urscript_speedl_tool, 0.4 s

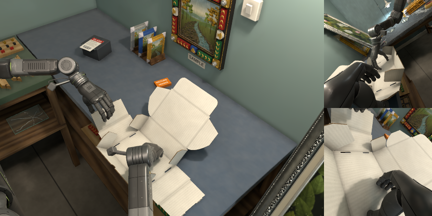R -56 911 626, 1 100 1, 23 -1 97, 65, tips 15 7 124, 21 87 125, 4 87 125, -12 87 122, -28 89 109. L -244 813 785, 24 95 -19, -73 31 61, 58, tips 16 -10 124, 21 -82 125, 4 -83 125, -12 -83 122, -28 -86 109. Base. Camera 928, 0 70 71, 100 0 0

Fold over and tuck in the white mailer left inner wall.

speedl(in_tool([-0.001, 0.000, 0.001, 0.00, 0.00, 0.00]), a=5) # right
rq_move(122) # right
set_thumb([0.000, 0.000, 0.000]) # right
set_index([0.000, 0.000, 0.000]) # right
set_middle([0.000, 0.000, 0.000]) # right
set_ring([0.000, 0.000, 0.000]) # right
set_little([0.000, 0.000, 0.000]) # right
speedl(in_tool([-0.002, -0.176, -0.024, -0.27, 0.00, 0.01]), a=5) # left
rq_move(106) # left
set_thumb([0.000, 0.000, 0.000]) # left
set_index([0.000, 0.000, 0.000]) # left
set_middle([0.000, 0.000, 0.000]) # left
set_ring([0.000, 0.000, 0.000]) # left
set_little([0.000, 0.000, 0.000]) # left
set_base([0.000, 0.000, 0.000])
